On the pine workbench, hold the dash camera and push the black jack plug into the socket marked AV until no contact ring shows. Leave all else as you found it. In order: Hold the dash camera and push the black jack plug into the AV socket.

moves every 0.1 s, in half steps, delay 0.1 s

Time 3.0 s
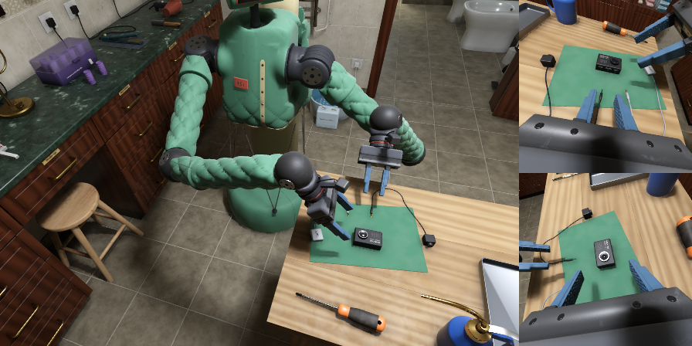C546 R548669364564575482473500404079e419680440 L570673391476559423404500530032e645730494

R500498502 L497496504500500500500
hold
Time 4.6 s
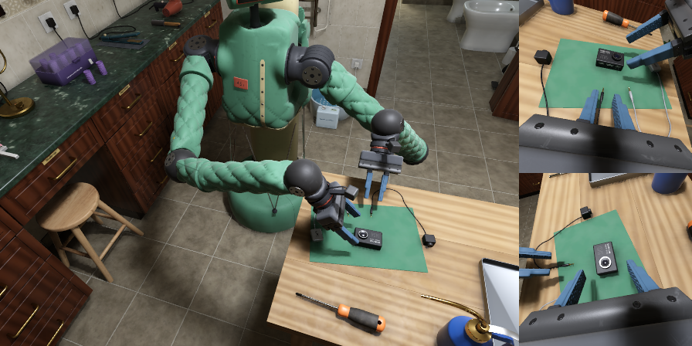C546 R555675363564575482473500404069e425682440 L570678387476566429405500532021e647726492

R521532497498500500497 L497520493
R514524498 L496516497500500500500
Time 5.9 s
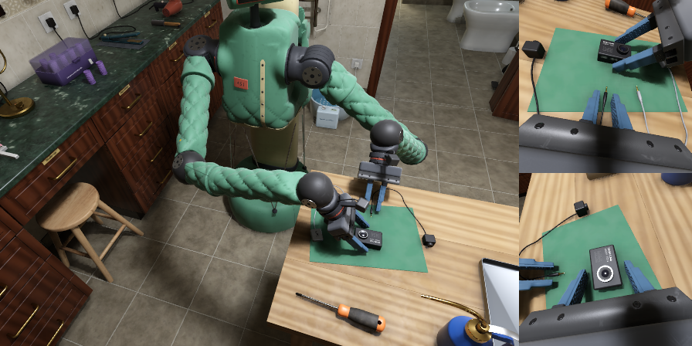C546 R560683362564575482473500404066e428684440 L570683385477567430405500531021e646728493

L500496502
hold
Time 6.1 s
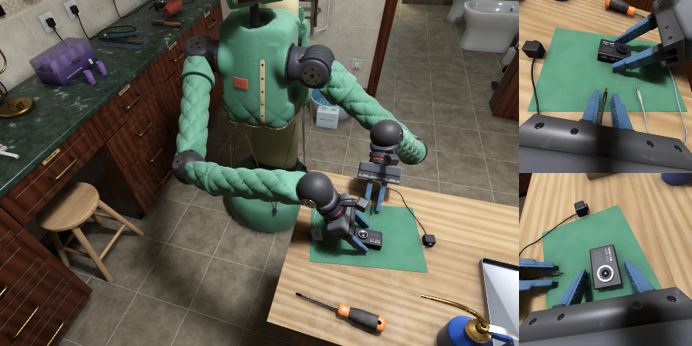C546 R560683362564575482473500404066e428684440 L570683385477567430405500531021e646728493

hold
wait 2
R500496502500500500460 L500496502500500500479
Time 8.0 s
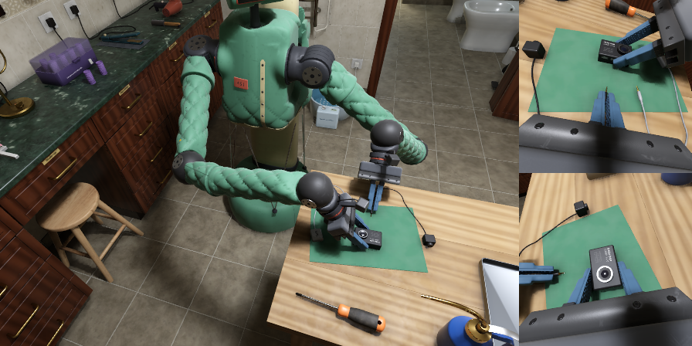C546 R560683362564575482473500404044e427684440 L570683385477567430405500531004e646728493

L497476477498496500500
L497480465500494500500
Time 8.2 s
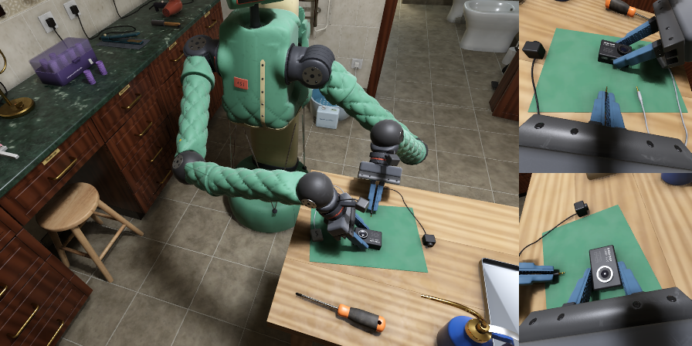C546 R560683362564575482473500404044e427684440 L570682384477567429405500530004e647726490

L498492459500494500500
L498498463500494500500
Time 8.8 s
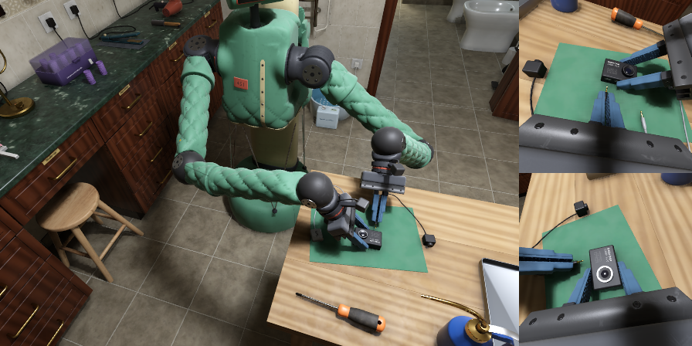C546 R560683362564575482473500404044e427684440 L569682373481567429403500526004e647722483

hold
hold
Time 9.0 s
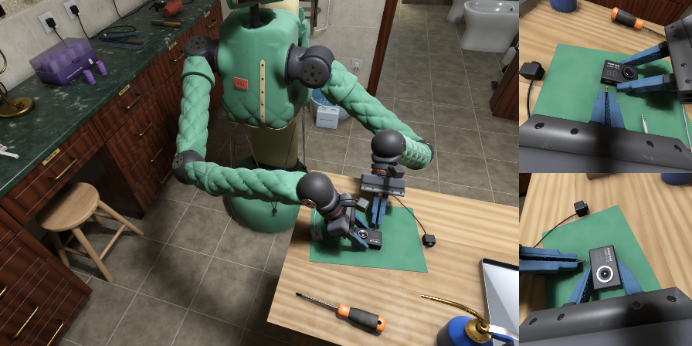C546 R560683362564575482473500404044e427684440 L569682372481567429403500526004e647722483

hold
L500498502506500499500
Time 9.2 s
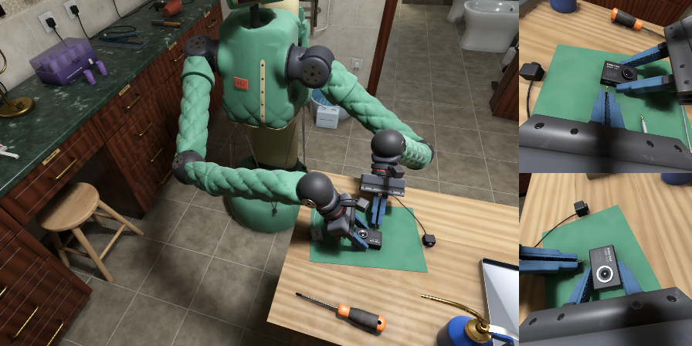C546 R560683362564575482473500404044e427684440 L569682372480567429404500526004e647722483

L500498500513500496500
L500496500515500494500
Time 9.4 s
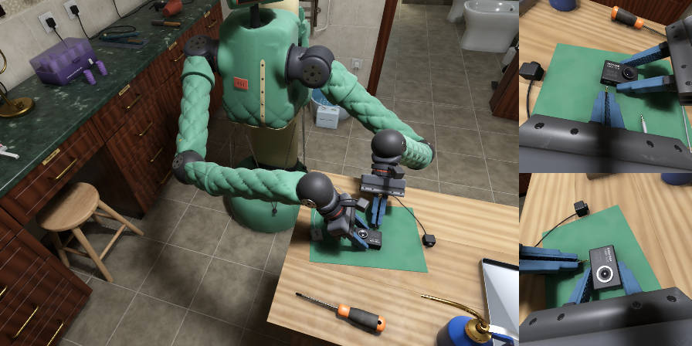C546 R560683362564575482473500404044e427684440 L569682372481569431403500526004e647721482

L500496500515500496500
L498496502510500498500
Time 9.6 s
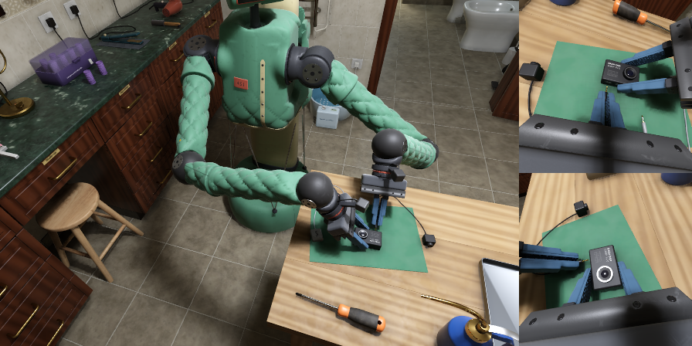C546 R560683361564575482473500404044e427684440 L569682372482573434403500526004e648717480

hold
hold
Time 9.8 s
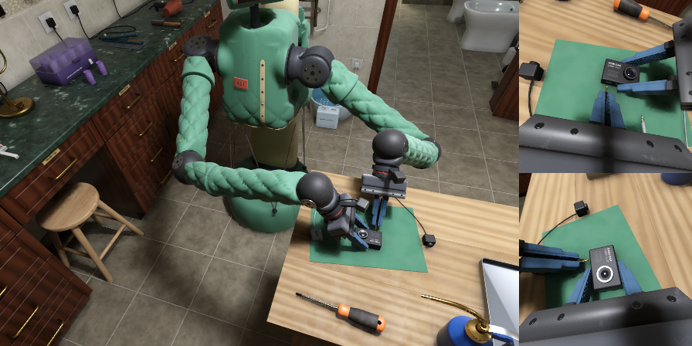C546 R560683362564575482473500404044e427684440 L569682372483576437403500526004e649714477

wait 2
L498498498
L497498495500502500500
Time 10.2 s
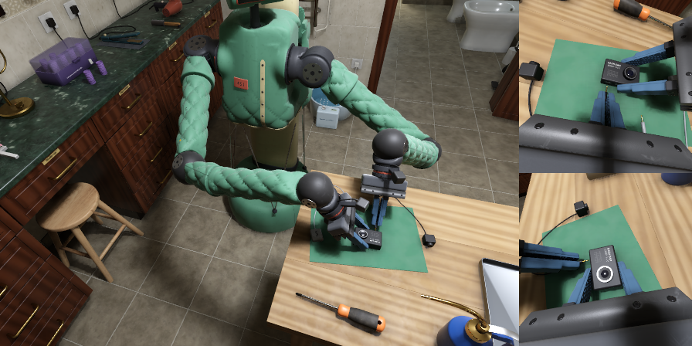C546 R560683362564575482473500404044e427684440 L569682372483576437403500526004e649714477

L497496493
L497496493
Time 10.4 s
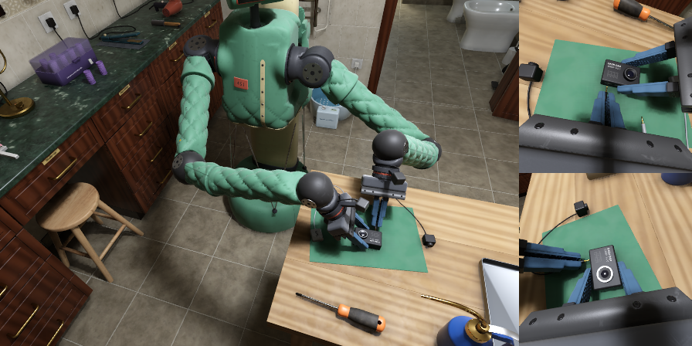C546 R560683362564575482473500404044e427684440 L569682371483576437404500527004e649714477

L497496493
L497496493
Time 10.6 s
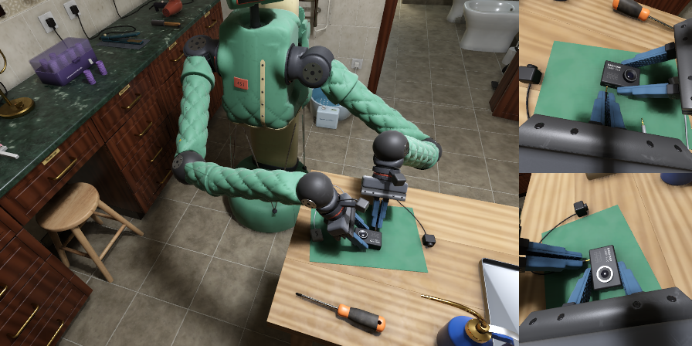C546 R560683361564575481472500404044e427684440 L569682370482576438404500527004e649714476

hold
R499496504500500500500 L500496502500500500500
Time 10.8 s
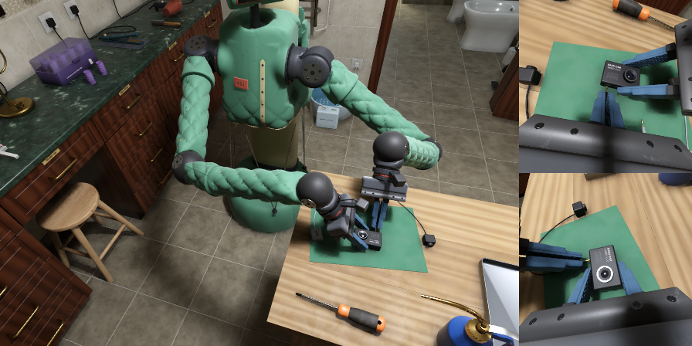C546 R559683361563575480471499404044e427684440 L568682369482576438404500527004e649713476

R499496504 L499496504498500500500
hold
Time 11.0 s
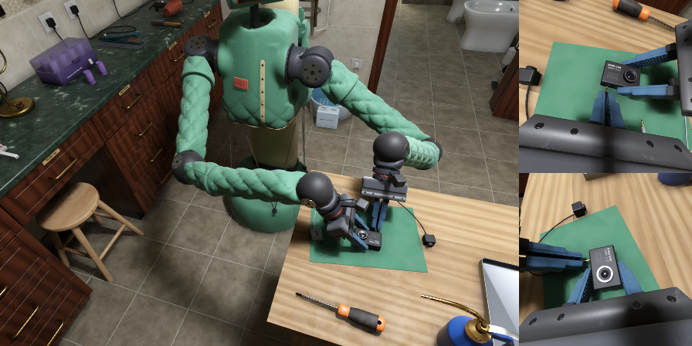C546 R559683361563575480471499404044e427684440 L569682370482577438404500527004e649713476

L498496502
hold
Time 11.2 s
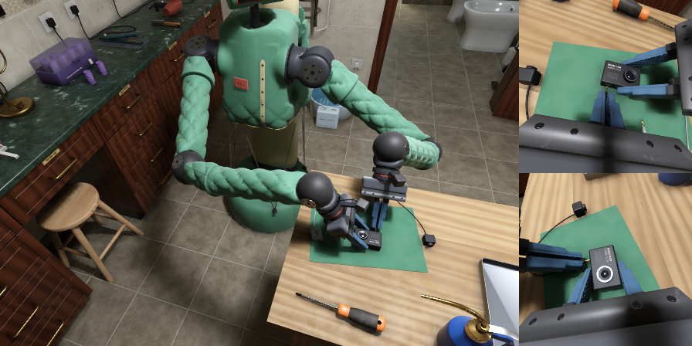C546 R559683361563575480471499404044e427684440 L568682370482576438404500527004e649714476

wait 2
L499494504498500502500
L499494506498502502500
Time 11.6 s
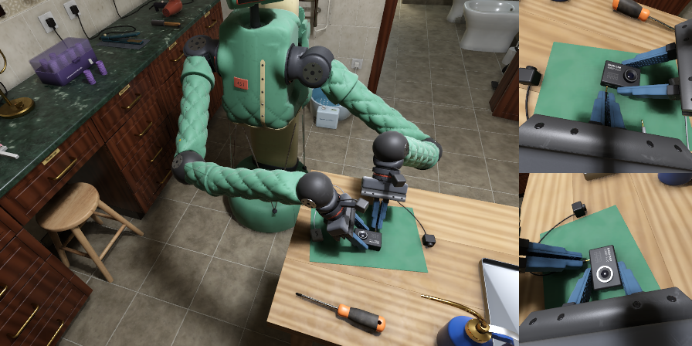C546 R559683361563575480471499404044e427684440 L568682370482576438404500527004e649714476

L499494504
L498496498
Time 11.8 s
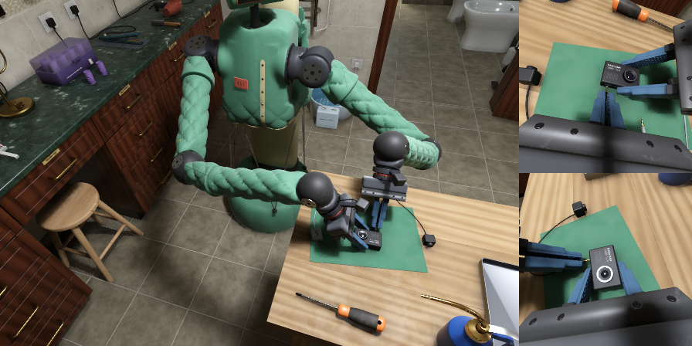C546 R559683361563575481471499404044e427684440 L569682370481575437404500528004e649714477

R498496502 L497496493
L495496491
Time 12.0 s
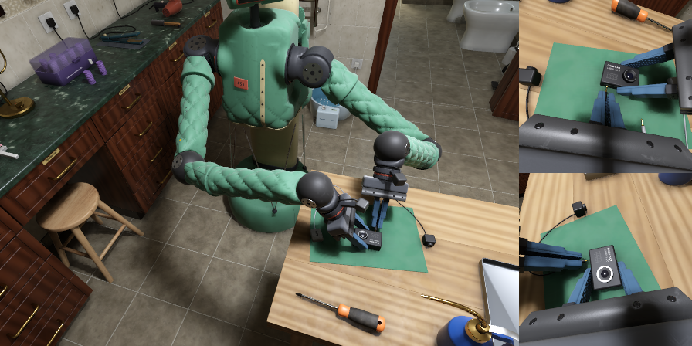C546 R559683361563575480471499404044e427684440 L568682369481575437404500528004e649714476

hold
hold
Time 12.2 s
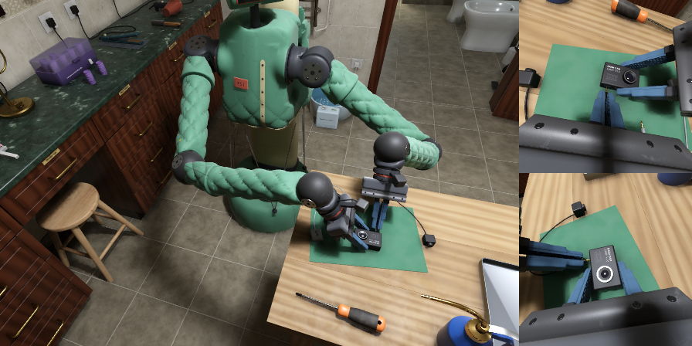C546 R559683361563575480471499404044e427684440 L568682368481576437404500528004e649713476

hold
R501496506 L498496500
R501496508 L497496495
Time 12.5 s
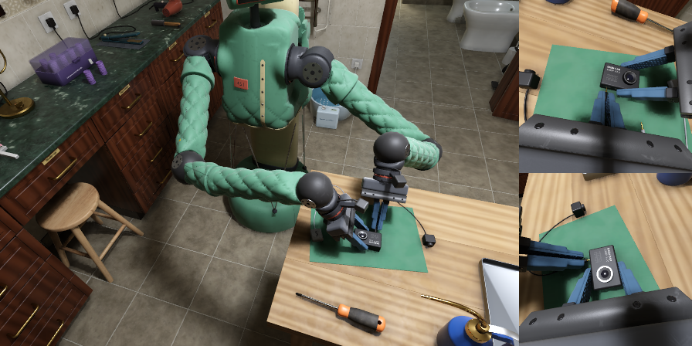C546 R559683361563575480471499404044e427684440 L568682368481576437404500528004e649713475

R500496510 L497496493
R502496512502496500500 L497498491
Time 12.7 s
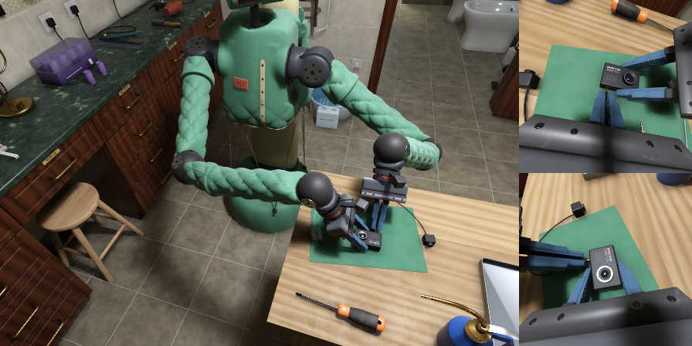C546 R559683360563575479470499405044e427684440 L568682368481576438404500528004e648713475

R506496515502494500500 L498498490496500499500
R505496517502492498500 L498498490
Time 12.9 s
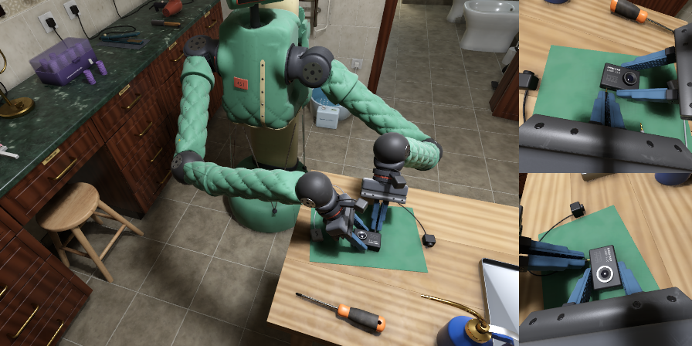C546 R559683361563575479470499405044e427684440 L568682368481576438404500528004e649713475

R505496517502492498500 L497498491
L497496491
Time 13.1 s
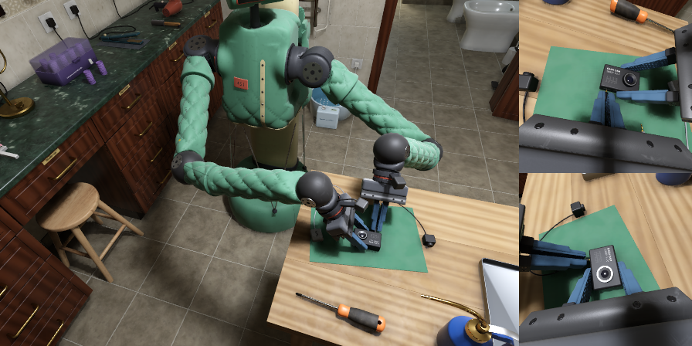C546 R559683361563575480470499405044e427684440 L568682367481576438404500529004e649713475

hold
L497496493
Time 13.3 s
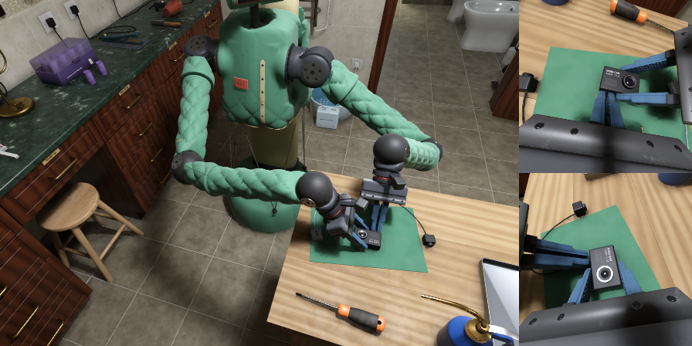C546 R559683361564575480471499404044e427684440 L568682367481576438404500529004e648713474

L497496493
L497496491
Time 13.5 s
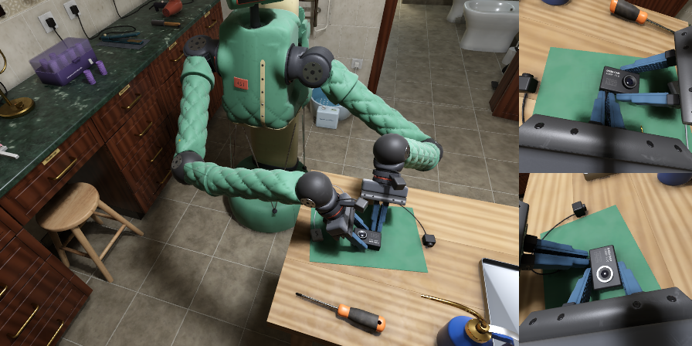C546 R559683361564574480471499404044e427684440 L567682367481576438404500529004e648712474

L496496489
R505498509502496500500 L497496491
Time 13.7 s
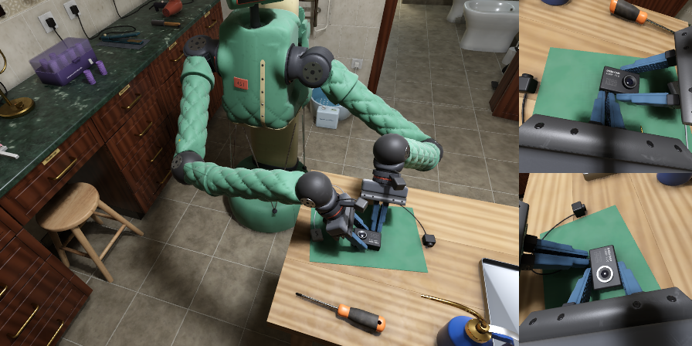C546 R559683361564574479470499405044e427684440 L567682367481576438404500529004e648712474

R503498507502496500500 L499496496498498502500
R501498504500498500500 L500496500
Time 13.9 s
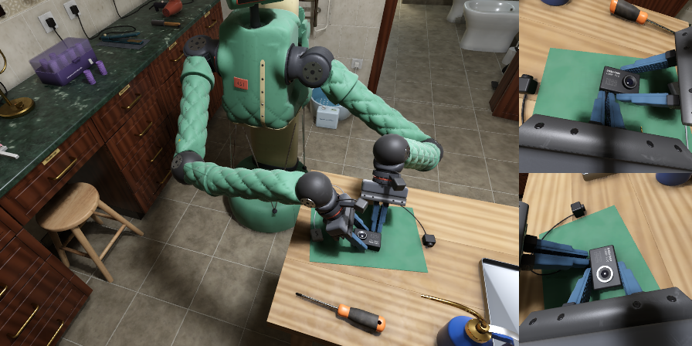C546 R559683361563575480470499404044e427684440 L567682366482576438404500528004e648712474

R500496500 L500496502498500500500
hold
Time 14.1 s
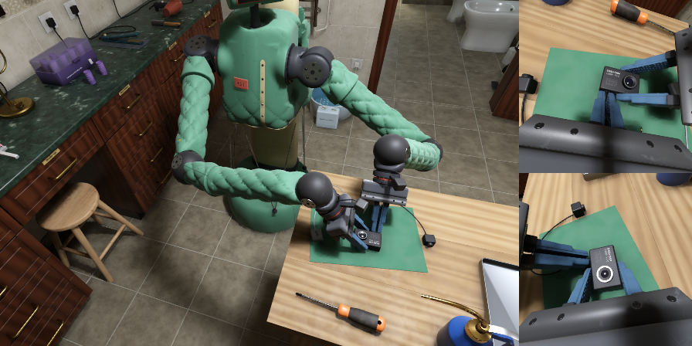C546 R559683360564575480471499404044e427684440 L568682366481576437404500528004e648713474

R500496502 L498496502500500500500
hold
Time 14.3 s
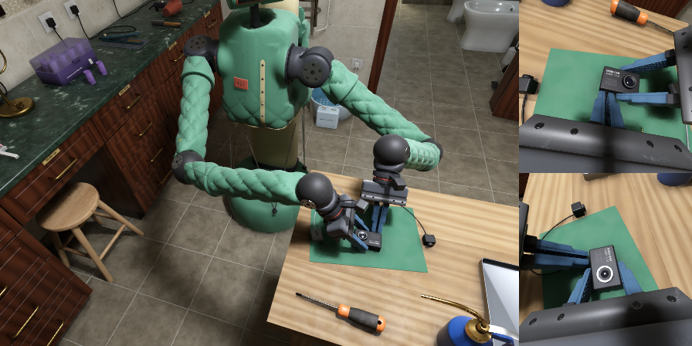C546 R559683360564575480471499404044e427684440 L568682366482576437404500528004e648712474

hold
R499496504500500500515 L498496502500500500510
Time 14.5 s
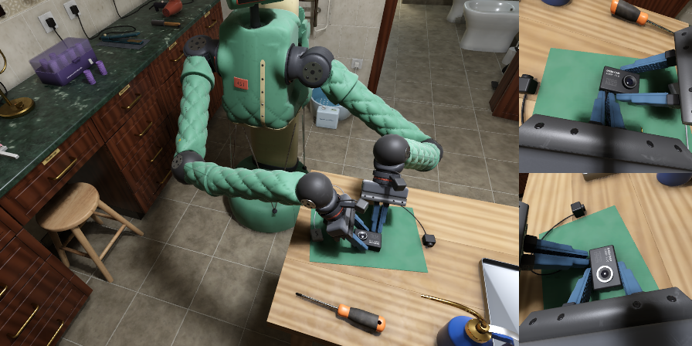C546 R559683360563575480471499404044e427684440 L567682366482576438404500528004e648712474

L498496502500500500509
hold
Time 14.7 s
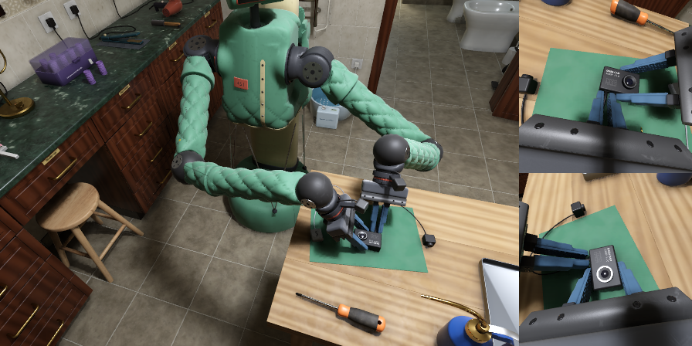C546 R559683360563575480471499404059e427684440 L567682366482576438404500528014e648712474

hold
R495492503500500500506 L501490506
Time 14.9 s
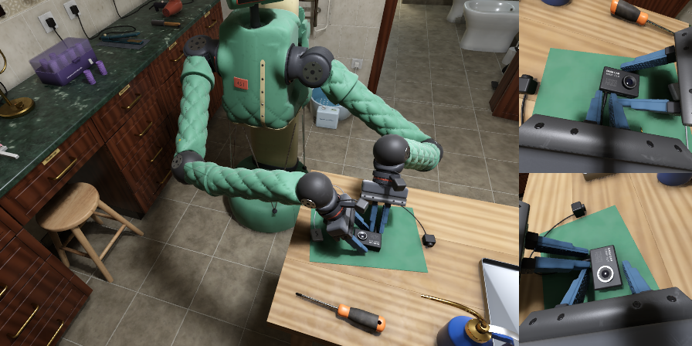C546 R559683361563575480471499404059e427684440 L567682366482576438404500528013e648712474

R487478506 L502476514
R474460510500500500510 L506460525500500500521
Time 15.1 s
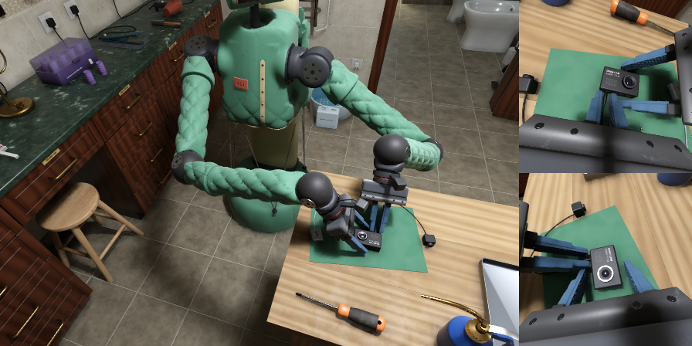C546 R558681361563575480471499404065e426683440 L568680367482576438404500528013e649712474

R459446516 L508448538
R449438518498500500509 L513442547500500500540
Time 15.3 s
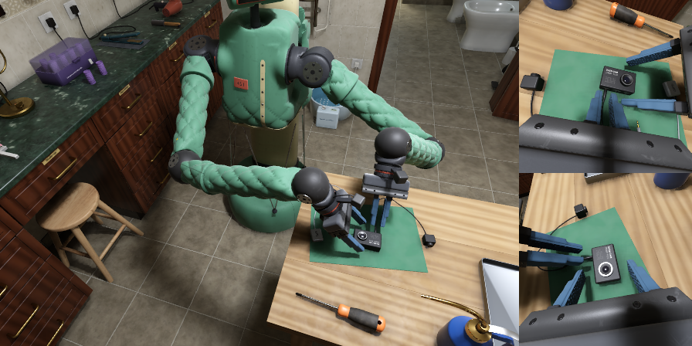C546 R554676362563575480471499404075e423681440 L569675371482576438404500528030e650709474

R447436518 L514442551500500500525e507492505
R453442517500500500505 L515448547500500500518
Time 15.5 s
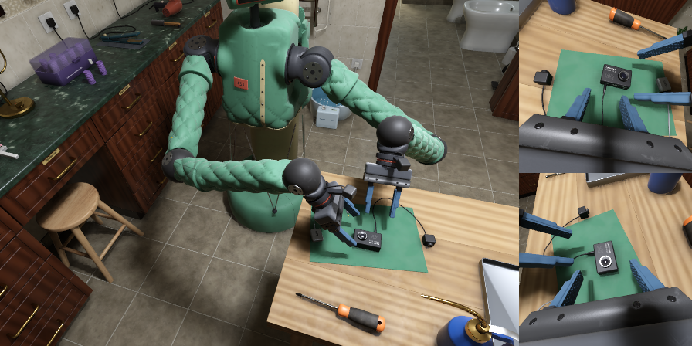C546 R549670364563575480471498404084e418679440 L570669376482576437404500528055e651708474

R461454514 L510458538
R472466512e492498501 L508468528
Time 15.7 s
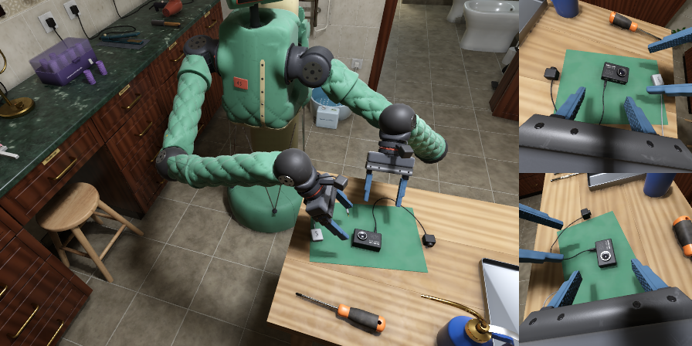C546 R545665365563575480471499404089e414677439 L572665380481576437404500528070e652707475

R485480508 L504480517
hold
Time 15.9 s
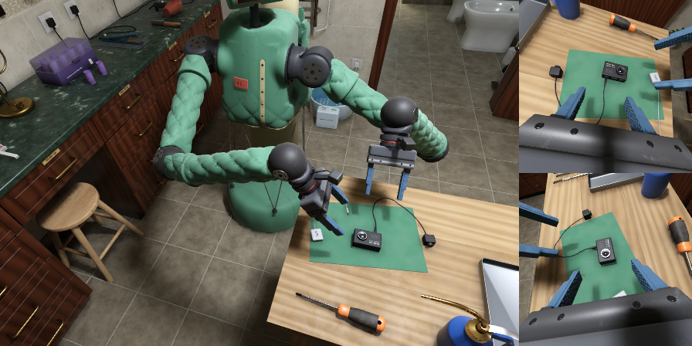C546 R543663366563575480471499404089e414677440 L572663381481576437404500528070e652706475

R498496502 L500496502
hold
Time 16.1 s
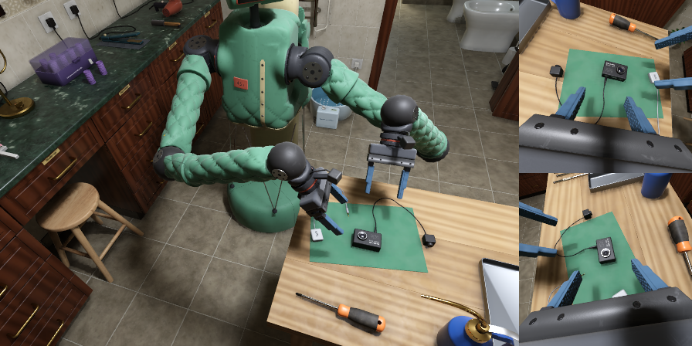C546 R543663366563575480471499404089e413677440 L572663382481576438404500528070e652706475

hold
hold
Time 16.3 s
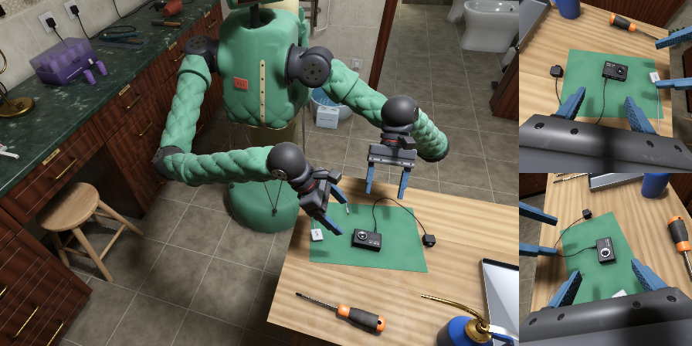C546 R543663366563575480471499404089e413677440 L572663382481576438404500528070e652706475

hold
hold
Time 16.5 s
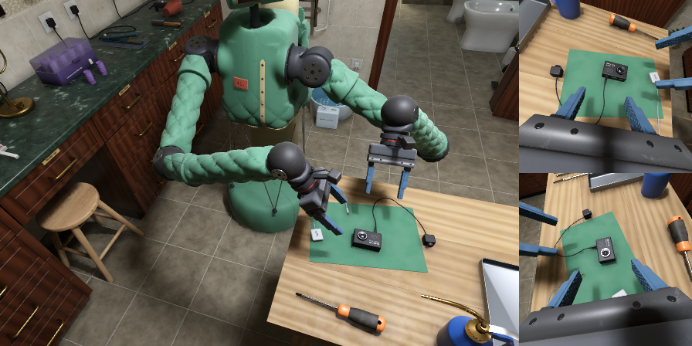C546 R542663366563575480471499404089e413677440 L572663382481576438404500528070e652706475

hold
hold
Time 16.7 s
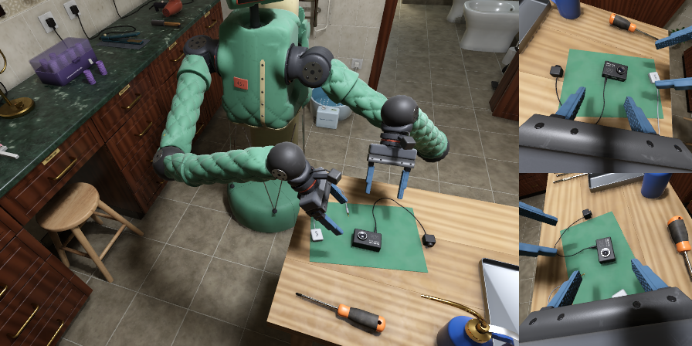C546 R543663366563575480471499404089e413677440 L572663382481576438404500528070e652706475

hold
hold
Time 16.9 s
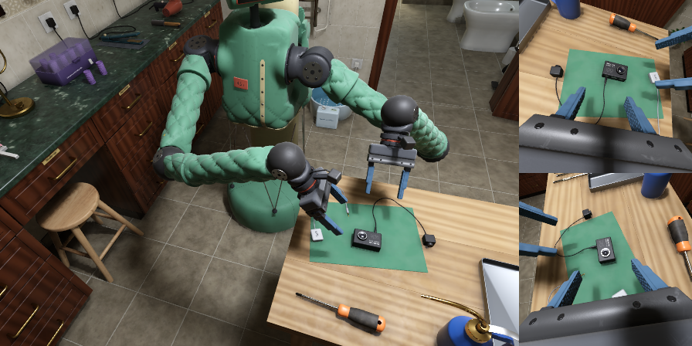C546 R543663366563575480471499404089e413677440 L572663382481576438404500528070e652706475

done
